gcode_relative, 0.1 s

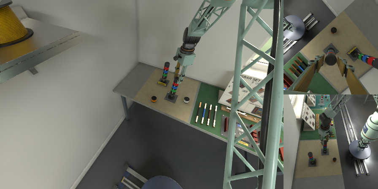R 796 320 258, 0 0 -100, 76 66 0, 60. Camera 48 247 873, 56 31 -77, 48 -87 0

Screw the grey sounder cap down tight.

G91 G1 X0.3 Y0.1 Z-0.2 A0.0 B0.0 C3.6 S43.7
